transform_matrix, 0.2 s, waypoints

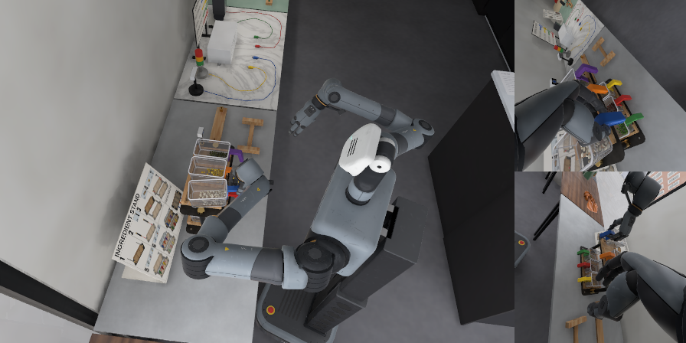R 330 -398 380, 29 -11 -95, 33 94 0, 44, tips 16 16 124, 26 77 125, 6 77 124, -13 41 66. L 443 -60 317, 12 32 -94, -47 85 23, 18, tips 17 -27 123, 25 -62 124, 6 -61 124, -14 -60 121. Base. Camera 142 534 1462, 20 -51 -84, -90 -43 5
right matrix: -0.896 0.333 0.293 0.330 0.316 0.943 -0.107 -0.398 -0.311 -0.003 -0.950 0.380; gripper: 0.044; thumb: 0.016 0.016 0.124; index: 0.026 0.077 0.125; middle: 0.006 0.077 0.124; ring: -0.013 0.041 0.066
left matrix: -0.875 -0.470 0.119 0.443 -0.414 0.852 0.319 -0.060 -0.252 0.230 -0.940 0.317; gripper: 0.018; thumb: 0.017 -0.027 0.123; index: 0.025 -0.062 0.124; middle: 0.006 -0.061 0.124; ring: -0.014 -0.060 0.121
base: 0.000 0.000 0.000

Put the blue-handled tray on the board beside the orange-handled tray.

right matrix: -0.896 0.333 0.293 0.330 0.316 0.943 -0.106 -0.398 -0.311 -0.003 -0.950 0.380; gripper: 0.043; thumb: 0.017 0.016 0.124; ring: -0.013 0.040 0.066
left matrix: -0.913 -0.378 0.152 0.449 -0.321 0.897 0.305 -0.068 -0.252 0.230 -0.940 0.311; gripper: 0.004; thumb: 0.023 -0.066 0.106; index: 0.023 -0.040 0.115; middle: 0.006 -0.048 0.117; ring: -0.014 -0.055 0.119
base: 0.000 0.000 0.001
